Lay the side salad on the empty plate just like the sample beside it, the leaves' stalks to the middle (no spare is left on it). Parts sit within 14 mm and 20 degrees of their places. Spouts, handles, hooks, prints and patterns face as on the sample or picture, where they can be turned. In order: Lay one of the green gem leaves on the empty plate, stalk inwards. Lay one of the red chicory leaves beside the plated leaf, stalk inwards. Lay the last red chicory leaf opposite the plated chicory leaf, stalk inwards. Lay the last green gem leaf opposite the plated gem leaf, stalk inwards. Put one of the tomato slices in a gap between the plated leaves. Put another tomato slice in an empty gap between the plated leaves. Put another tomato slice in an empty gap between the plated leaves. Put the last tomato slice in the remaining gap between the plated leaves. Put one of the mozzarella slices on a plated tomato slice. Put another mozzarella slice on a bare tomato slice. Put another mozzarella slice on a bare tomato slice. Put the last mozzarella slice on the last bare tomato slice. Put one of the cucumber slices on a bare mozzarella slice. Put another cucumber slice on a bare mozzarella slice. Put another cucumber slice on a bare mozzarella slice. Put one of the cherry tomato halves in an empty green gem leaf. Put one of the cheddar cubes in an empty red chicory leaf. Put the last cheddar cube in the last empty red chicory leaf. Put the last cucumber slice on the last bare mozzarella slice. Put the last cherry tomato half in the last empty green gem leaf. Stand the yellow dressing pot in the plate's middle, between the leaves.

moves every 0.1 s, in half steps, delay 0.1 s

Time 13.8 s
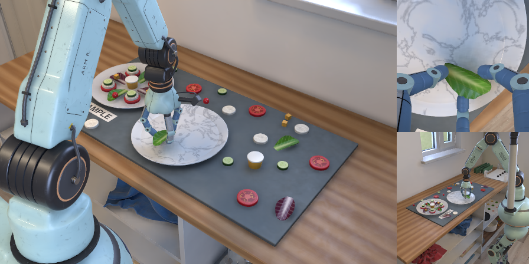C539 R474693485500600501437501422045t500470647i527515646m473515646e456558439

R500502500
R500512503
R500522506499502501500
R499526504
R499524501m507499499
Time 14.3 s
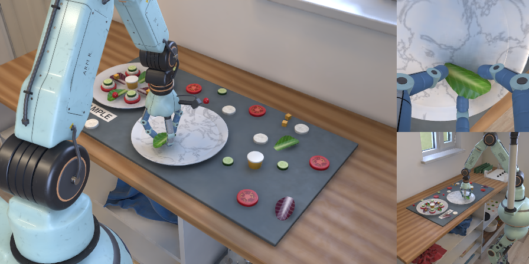C539 R474696486500600500436500423045t500470647i527515647m473515646e457560441

R500518500
R500510500
R500506500m508499498
Ri493499499
hold
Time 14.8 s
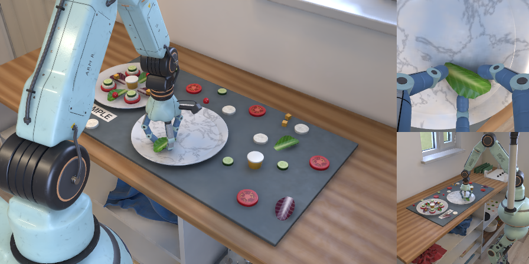C539 R474700486500600500436500423045t500470647i527515647m473515647e458562444

hold
R500498500t500491500i501504499m499504499
Ri503505499m497505499
R500498500i504505499m496505499
Ri504503499m496504499
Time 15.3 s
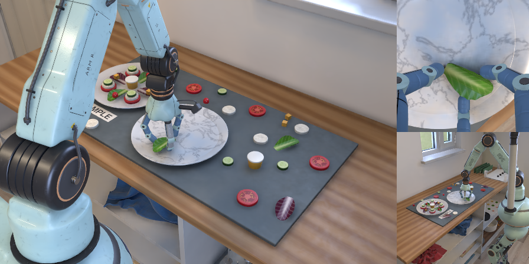C539 R474700486500600500436500423052t500463647i528518647m472518646e458562444

Ri504501500m495501500
R500498500i504500501m496500501
R500484500m497499501
R494468503500504500500
R468458519500514500500i500499500
